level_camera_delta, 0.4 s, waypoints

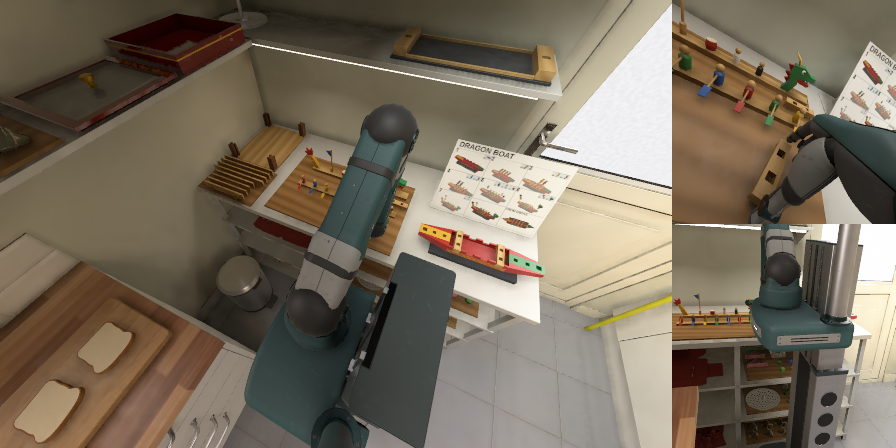R 155 814 538, -13 98 11, 66 1 75, 72, tips 15 -12 123, 15 106 124, 7 43 75. Base. Head -65 55. Camera 1671, 0 82 57, 100 0 0

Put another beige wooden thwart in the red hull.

R499509501500500500499t500500500i500500500m500500500 B500500500
